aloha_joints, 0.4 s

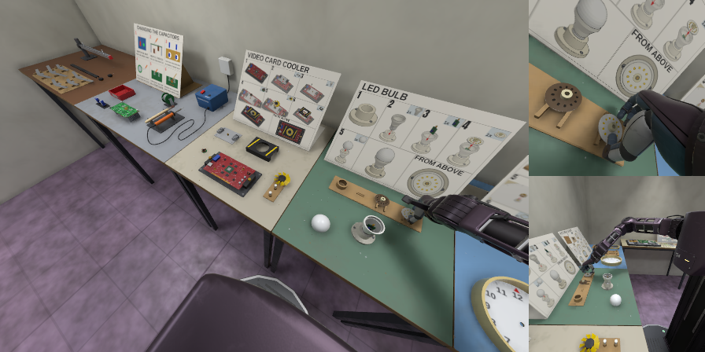R joints 92 46 -123 95 44 -47 87, 569 -229 23, 0 0 -100, 98 -19 0, 16, tips 14 19 91, 14 58 91, 6 37 62, -8 34 55, -18 32 50. Torso joints 615. Base. Camera 114 37 548, 50 32 -80, 54 -84 0
[1.605, 0.807, -2.145, 1.650, 0.767, -0.824, 1.525, 0.20, 0.014, 0.019, 0.091, 0.014, 0.058, 0.091, 0.006, 0.037, 0.062, -0.008, 0.034, 0.055, -0.018, 0.032, 0.050, 0.615, 0.000, 0.000, 0.000]

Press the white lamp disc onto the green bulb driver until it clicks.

[1.582, 0.798, -2.141, 1.632, 0.750, -0.814, 1.535, 0.14, 0.015, 0.021, 0.090, 0.014, 0.058, 0.091, 0.005, 0.037, 0.062, -0.008, 0.034, 0.056, -0.018, 0.033, 0.050, 0.615, 0.000, 0.000, 0.000]
